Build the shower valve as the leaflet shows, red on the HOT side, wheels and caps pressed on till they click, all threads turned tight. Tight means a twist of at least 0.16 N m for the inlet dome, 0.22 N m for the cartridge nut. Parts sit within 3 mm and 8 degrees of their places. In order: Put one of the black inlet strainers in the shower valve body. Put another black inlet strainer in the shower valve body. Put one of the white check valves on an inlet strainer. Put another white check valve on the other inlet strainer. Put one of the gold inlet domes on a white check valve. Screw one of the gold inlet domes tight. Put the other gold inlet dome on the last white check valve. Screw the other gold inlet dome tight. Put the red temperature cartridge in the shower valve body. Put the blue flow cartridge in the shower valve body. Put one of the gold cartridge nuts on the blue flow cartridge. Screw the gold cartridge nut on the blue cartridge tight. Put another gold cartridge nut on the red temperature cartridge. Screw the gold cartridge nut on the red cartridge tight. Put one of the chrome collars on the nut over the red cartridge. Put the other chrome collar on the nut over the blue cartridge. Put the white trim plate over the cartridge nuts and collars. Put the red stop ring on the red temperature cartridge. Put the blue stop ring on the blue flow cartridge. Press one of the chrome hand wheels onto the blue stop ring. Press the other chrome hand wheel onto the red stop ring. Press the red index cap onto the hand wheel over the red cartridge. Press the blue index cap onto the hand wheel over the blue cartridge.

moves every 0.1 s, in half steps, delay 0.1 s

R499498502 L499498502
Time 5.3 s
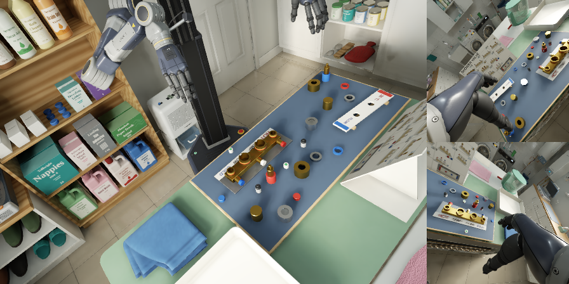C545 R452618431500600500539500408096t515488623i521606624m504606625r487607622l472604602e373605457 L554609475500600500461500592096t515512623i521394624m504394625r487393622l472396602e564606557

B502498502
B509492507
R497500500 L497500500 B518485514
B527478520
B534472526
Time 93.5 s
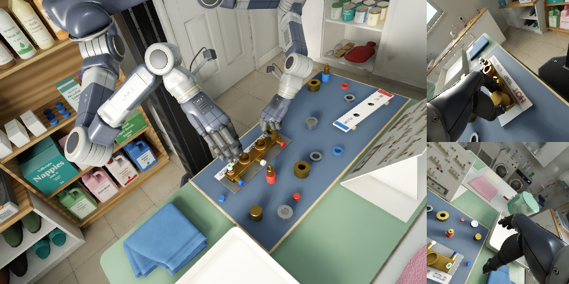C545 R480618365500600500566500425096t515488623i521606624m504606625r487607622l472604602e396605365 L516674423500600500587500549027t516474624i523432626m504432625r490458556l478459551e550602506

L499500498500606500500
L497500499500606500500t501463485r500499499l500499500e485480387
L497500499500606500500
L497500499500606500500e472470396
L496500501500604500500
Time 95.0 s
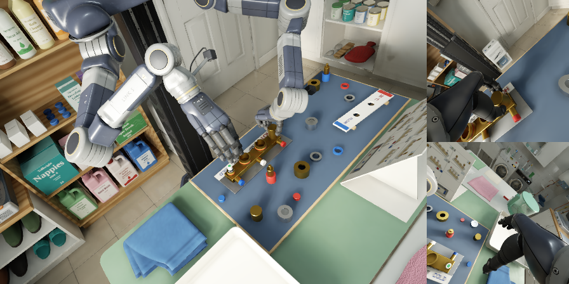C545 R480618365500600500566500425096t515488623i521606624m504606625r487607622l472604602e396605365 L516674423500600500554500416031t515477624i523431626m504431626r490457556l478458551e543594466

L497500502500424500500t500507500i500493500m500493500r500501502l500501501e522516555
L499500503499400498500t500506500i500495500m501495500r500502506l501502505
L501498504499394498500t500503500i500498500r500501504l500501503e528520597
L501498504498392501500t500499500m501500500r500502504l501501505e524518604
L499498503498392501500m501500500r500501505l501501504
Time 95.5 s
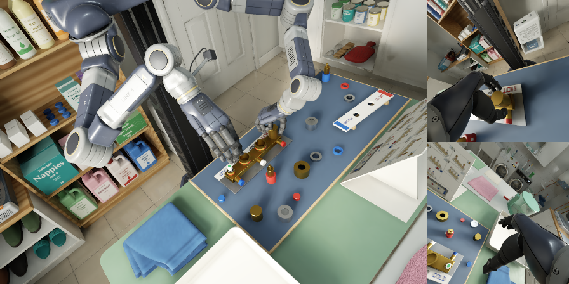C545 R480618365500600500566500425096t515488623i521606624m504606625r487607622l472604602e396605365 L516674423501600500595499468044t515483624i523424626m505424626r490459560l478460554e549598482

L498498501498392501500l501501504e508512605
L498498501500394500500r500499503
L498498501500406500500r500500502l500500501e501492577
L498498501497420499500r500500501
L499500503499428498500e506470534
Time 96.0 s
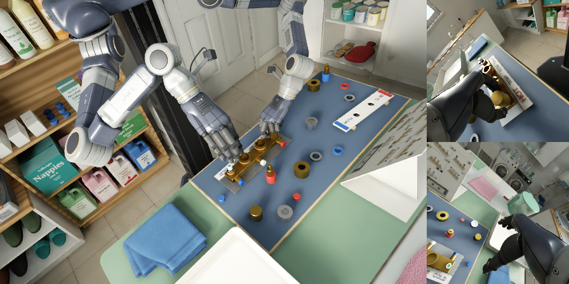C545 R480618365500600500566500425096t515488623i521606624m504606625r487607622l472604602e396605365 L516674423501600501579499561042t515482624i523425626m506424626r490460565l479461559e551599508

L497500502500432500500e501486526
L497498502499436503500i501500500e486522533
L496498501498438501500
L497500502500434500500
L498500501500424500500
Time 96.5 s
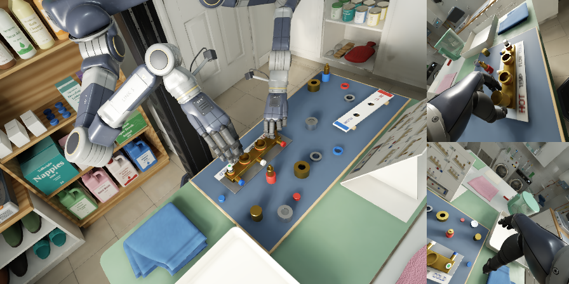C545 R480618365500600500566500425096t515488623i521606624m504606625r487607622l472604602e396605365 L516674423500600500527500596042t515482624i524425626m506424626r490460566l479461559e549601518

L502498499501416497500
L502498499501408497500
L502498499502398499500
L500500500502392499500
L500500500502392499500e389584420
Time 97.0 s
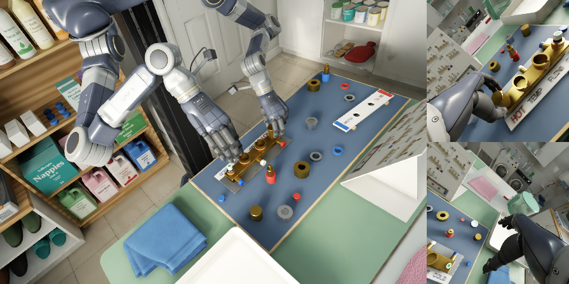C545 R480618365500600500566500425096t515488623i521606624m504606625r487607622l472604602e396605365 L516674423499600500448500586042t515482624i524425626m506424626r490460566l479461559e524632521

L498502504503424498500
L496506508503468498500
L498504508
hold
Lt500498500i500503500m500502500
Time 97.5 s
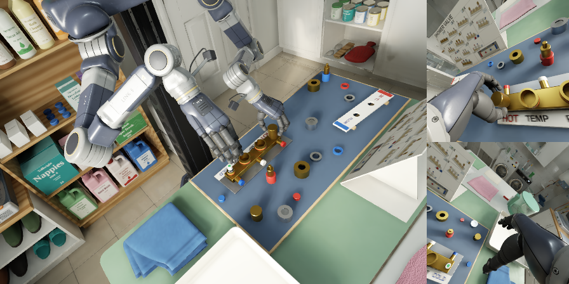C545 R480618365500600500566500425096t515488623i521606624m504606625r487607622l472604602e396605365 L516674423500600500411500546042t515482624i524425626m506424626r490460566l479461559e508644510

Lt500495500i500506500m500506500
Li500506500
Lt500495500i500506500m500506500
L499500503500502500500t500496500i500506500m500506500
Lt500499499i499502499m500502499
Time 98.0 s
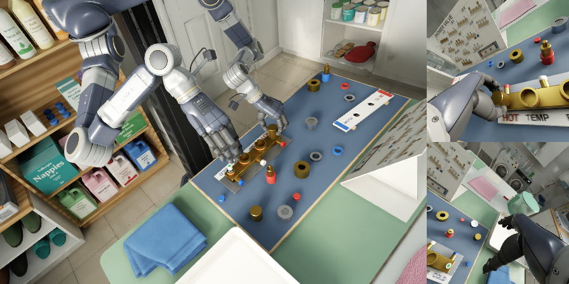C545 R480618365500600500566500425096t515488623i521606624m504606625r487607622l472604602e396605365 L516674423500600500411500546032t515478624i524431626m506430626r490460566l479461559e508644510

Lt501484496i498508498m500508497r500500498l500500499
L498500501500508500500t503470490i498515495m500513494r500500497l501500497
L498498501500520500500t504463485i498519493m499518492
L500498500500550500500t503464486r500500497l501499497
L498498501500582500500t503464486i497519494m499518493r500500497
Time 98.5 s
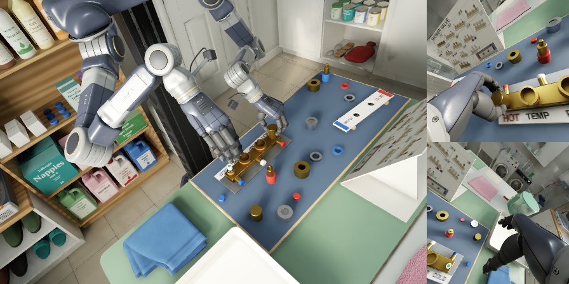C545 R480618365500600500566500425096t515488623i521606624m504606625r487607622l472604602e396605365 L516674423500600501415500553027t516475624i524433625m506432625r490460563l479461557e510643512

L499498503500598500500l500500498
L499500503501604502500r500500497l500500498e612394546
L498500504499598503500
L498500504498586501500r500499497l500499498
L498500504498578501500
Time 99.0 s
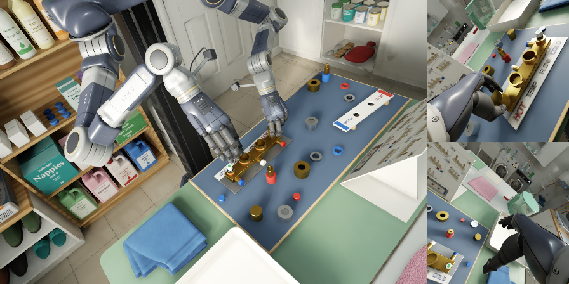C545 R480618365500600500566500425096t515488623i521606624m504606625r487607622l472604602e396604365 L516674423501600501485499599027t515475624i524433625m506432625r490460559l479460554e536620523

L499500503500570500500
L499500503500562500500m500518492r500499499l500499498
L501500502500560500500
L503500501500564500500e504502471
L501498502500570500500r499499499e488548479
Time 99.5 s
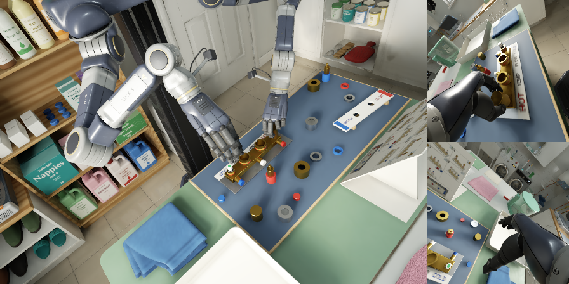C545 R480618365500600500566500425096t515488623i521606624m504606625r487607622l472604602e396605365 L516674423501600500548499588027t515475624i524433625m506432625r490459557l478459551e552594513

L500498500498576501500
L500500500501588502500
L498500501500600500500e499504409
L498500501500604500500
L498500501500604500500e491488388
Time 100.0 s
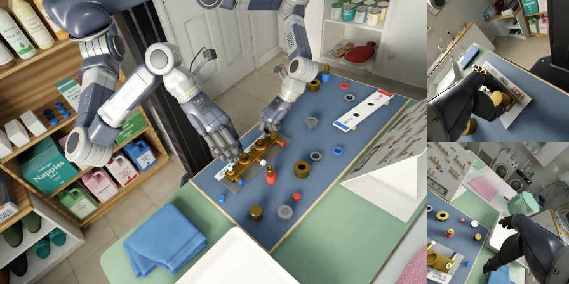C545 R480618365500600500566500425096t515488623i521606624m504606625r487607622l472604602e396604365 L516674423501600499596500529027t515475624i524433625m506432625r490458556l478458551e550601500

L498498501500604500500
L498498501500606500500e476480391
L498500501502606499500e471472395
L498500501502602499500e468468408
L498498501500568500500
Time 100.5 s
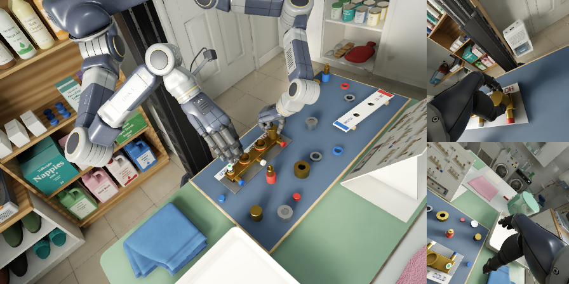C545 R480618365500600500566500425096t515488623i521606624m504606625r487607622l472604602e396605365 L516674423500600499577500436027t515475624i524433625m506432625r490458556l478458551e546596473

L498498501500528500500
hold
hold
Lt502469489i498517495m499515494r500499500
Lt501486497i499507498m500507498
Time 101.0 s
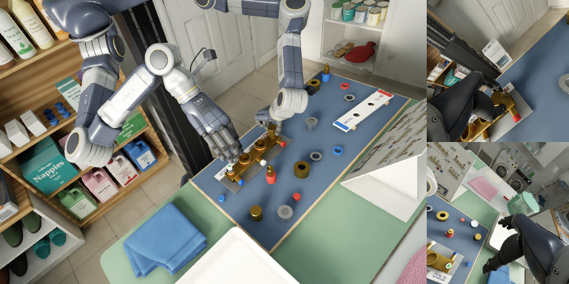C545 R480618365500600500566500425096t515488623i521606624m504606625r487607622l472604602e396605365 L516674423499600500554500416027t516475624i524433625m506432625r490458556l478458551e543593466

L497498502500498500500t500501500i500499500m500499500r500501500
L497500502500490500500t500502500i499498500m500498500r500501500
L498500501500456500500t500502500i500497500m500497500
L498500501500418500500t500503500i500496500m500496500e524514558
L501498504500400500500t500506500i500493500m500494500r500500503l500501503
L501498504500398500500t500504500i499495500m500496500r500501504e528516592
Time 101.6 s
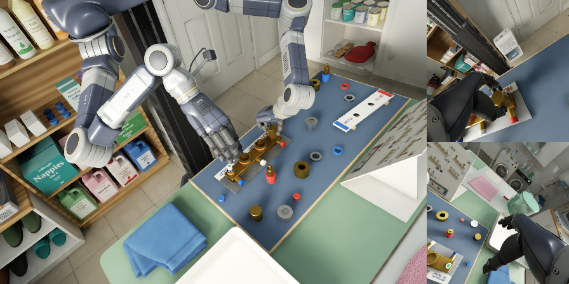C545 R480618365500600500566500425096t515488623i521606624m504606625r487607622l472604602e396605365 L516674423500600500578500437034t516479624i524429626m506429626r490458556l478458551e546595472

L499498503500396500500l501502506
L499500503499396498500r500501506l501501503e515512603
L498500501497398499500t500499500l500500502
L498498501498406501500r500500504l500500502e504500589
L497496502498440501500r500500502
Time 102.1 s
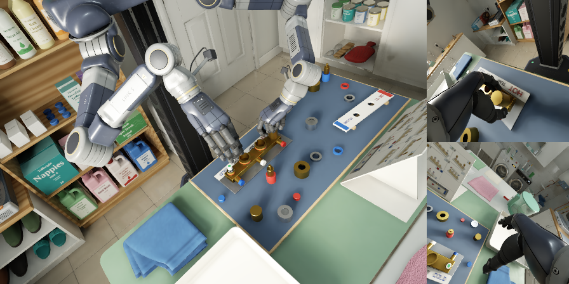C545 R480618365500600500566500425096t515488623i521606624m504606625r487607622l472604602e396605365 L516674423501600500595499530043t515482624i523424626m506425626r490460564l478460556e551599499

L499498503
L498500501500498500500r500500501l500500502
hold
Lt500496500i500505500m500505500l501500502
Lt500495500i500506500
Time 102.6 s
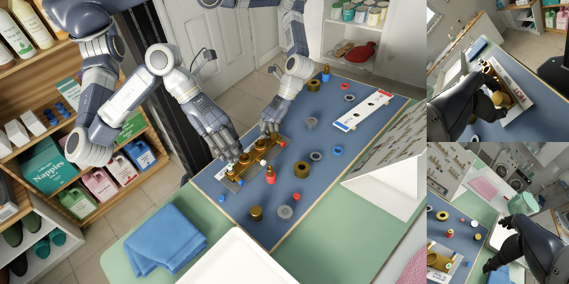C545 R480618365500600500566500425096t515488623i521606624m504606625r487607622l472604602e396605365 L516674423500600500584500554042t515482624i523424626m506425626r490460566l478461559e551598506

Li500506500m500506500
L499500503t499496500i500506500m500506500
L498500501500502500500t500501500i500506500m500506500
Lt500499500i500502500m500501500
Lt501485497i499507498m500507497r500500499l500500498
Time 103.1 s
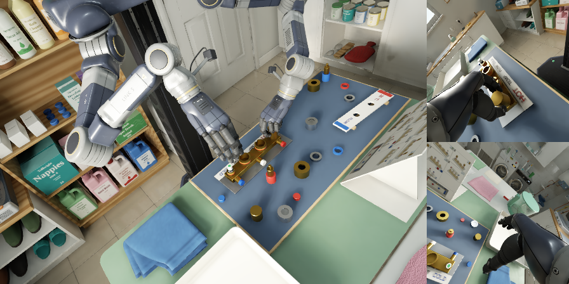C545 R480618365500600500566500425096t515488623i521606624m504606625r487607622l472604602e396605365 L516674423500600499585500553031t515478625i524432626m506432626r490460566l479461560e551599506

Lt502470490i498513495m500512494r500500497
Lt503466488i498515495m500515494l500500497
L499498503500502500500t502473491i499512496m499512495r500500497
L498498501500504500500t501475492i499513496r500500497l501499498
L498498501500512500500r500500497l501499498
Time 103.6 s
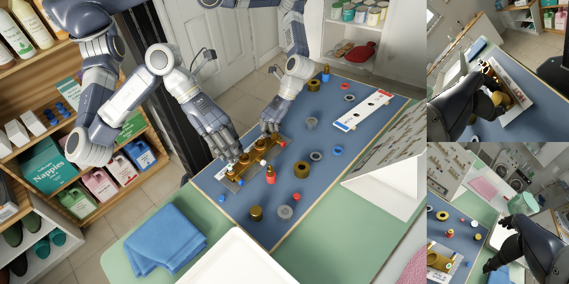C545 R480618365500600500566500425096t515488623i521606624m504606625r487607622l472604602e396605365 L516674423500600500585500553027t516475624i524433625m506432625r490460563l479460557e551599506

L498498501500524500500r500500497l501499498
L498498501500544500500
L498498501500562500500r500499497l500500498e499496438
L498498501500572500500
L498498501499572498500i498513496r500499497l500500498
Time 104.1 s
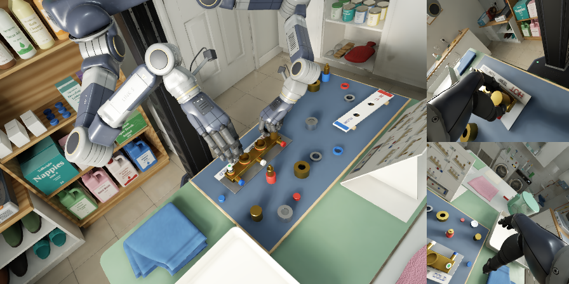C545 R480618365500600500566500425096t515488623i521606624m504606625r487607622l472604602e396605365 L516674423500600500597500523027t516475624i524433625m505433625r490460559l479459554e551599498

L498500501499566498500t501473491i498514496m500513495l500499498e490490427
L499500503500562500500t500469489i498516495m500514494r500499499
L499498503500550500500t498466487i498518494m500515494r499499499
L498498501500538500500t497465486i497519494m501516493r499498499
L498498504502522499500i497519493
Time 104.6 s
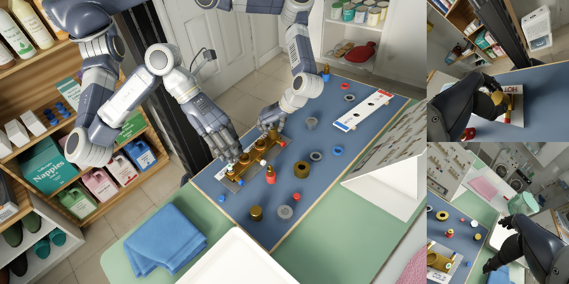C545 R480618365500600500566500425096t515488623i521606624m504606625r487607622l472604602e396605365 L516674423500600499594500465026t520475624i524433625m504434625r490458556l478458551e549597481

Lt495466486
hold
hold
L501498504500514500500
L501498504500526500500t494465486e493490471
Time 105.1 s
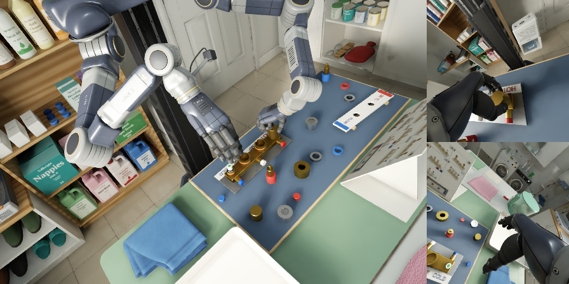C545 R480618365500600500566500425096t515488623i521606624m504606625r487607622l472604602e396605365 L516674422500600500590500456026t520475624i524433625m505434625r490457556l478458551e548597478

L501498504500520500500
hold
Lt493466486
hold
L499498506500504500500
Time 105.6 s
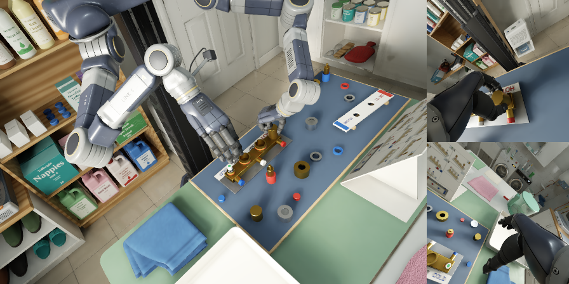C545 R480618365500600500566500425096t515488623i521606624m504606625r487607622l472604602e396605365 L516674422499600499584500446026t519474624i524433625m505434625r490457556l478458551e547596475

L499498506500514500500
L499498503502524499500
L501498504501520497500t494466486
hold
L502498506500504500500
